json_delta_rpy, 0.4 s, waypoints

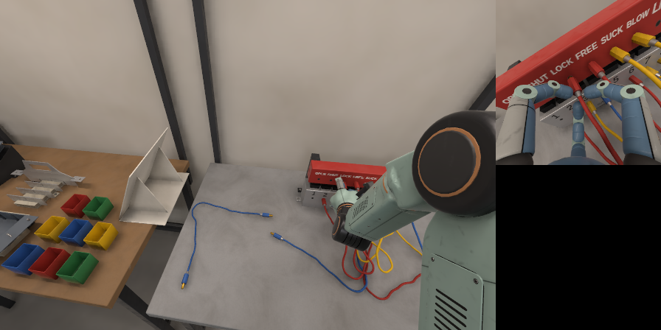R 585 -50 1022, 91 -22 -35, -42 -50 -76, 20, tips 0 -18 132, 16 9 132, -15 9 132. Base. Camera 53 222 1565, 75 11 -66, 14 -99 0

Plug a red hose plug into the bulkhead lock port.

{"arm": {"position": {"x": 1.2, "y": 0.0, "z": 2.8}, "rotation": {"roll": 0.0, "pitch": 0.1, "yaw": -0.1}, "grip": 0.08, "thumb": {"thumb_x": 0.0, "thumb_y": -1.4, "thumb_z": 0.4}, "index": {"index_x": -6.2, "index_y": -3.0, "index_z": 0.1}, "middle": {"middle_x": 6.4, "middle_y": -4.3, "middle_z": 0.1}}, "base": {"forward": -0.1, "left": 0.0, "turn_left": 0.0}}
